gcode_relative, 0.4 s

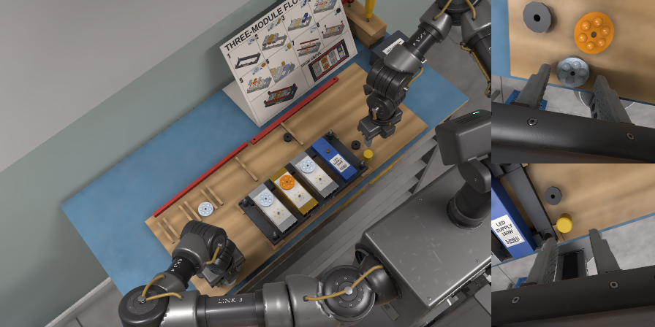R 402 -154 114, 0 0 -100, -5 -100 0, 41. L 346 400 42, 0 0 -100, 7 -100 0, 57. Base. Camera -57 468 1499, 40 -18 -90, -57 -82 -9

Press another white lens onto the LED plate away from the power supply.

T2 G91 G1 X0.1 Y0.2 Z-11.7 A0.0 B0.1 C0.1 S17.1
